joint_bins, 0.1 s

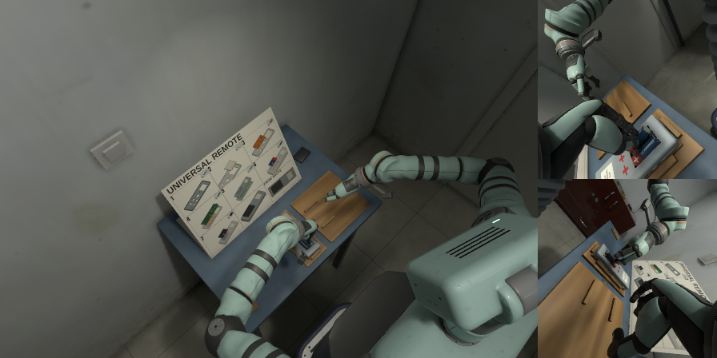R joints 19 62 -30 117 82 -51 -23, 430 -217 87, 31 2 -95, 32 94 12, 31, tips 13 10 91, 13 69 92, 5 37 62. L joints 63 28 -71 92 89 -58 -4, 404 -61 58, 0 1 -100, 1 100 1, 0, tips 13 -33 104, 18 -44 106, 3 -43 106. Torso joints 271. Base. Camera 165 281 1126, 39 -32 -86, -68 -73 -3

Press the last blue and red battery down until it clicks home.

128 128 128 128 128 128 128 97 128 128 128 128 128 128 128 128 128 127 128 128 128 127 129 128 1 128 127 128 128 128 128 128 128 128 128 128 128 128
